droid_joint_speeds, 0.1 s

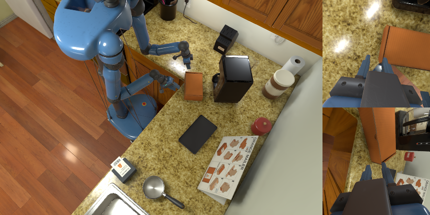R joints -40 -17 124 -24 -67 -57, 426 -33 113, 72 11 -69, 68 10 73, 32. L joints -6 3 119 -5 -105 13, 486 189 126, 29 5 -96, 15 -99 -1, 36. Torso joints 815. Base. Camera 476 -874 1458, -8 44 -90, 97 22 2

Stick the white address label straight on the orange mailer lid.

[0.00, -0.02, 0.02, 0.00, 0.01, 0.00, 0.66, -0.02, -0.01, 0.02, -0.01, -0.01, 0.01, 0.62, 0.000, -0.013, -0.001, -0.03]
